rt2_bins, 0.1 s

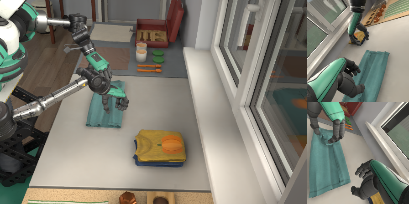R 547 -188 108, 0 -1 -100, 72 70 -1, 35, tips 15 21 125, 21 71 126, 4 72 125, -12 72 122, -28 74 109. L 465 -13 117, 0 0 -100, -80 60 0, 34, tips 15 -22 124, 21 -72 125, 4 -72 125, -13 -72 122, -28 -74 109. Base. Camera 649 -1189 870, 5 81 -58, 100 -2 6

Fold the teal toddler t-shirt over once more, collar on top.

0 129 129 126 127 129 139 163 128 128 128 128 128 128 128 128 128 128 128 128 128 128 128 127 118 125 128 128 115 169 128 126 128 128 129 128 128 129 128 128 128 128 128 128 128 128 128 128
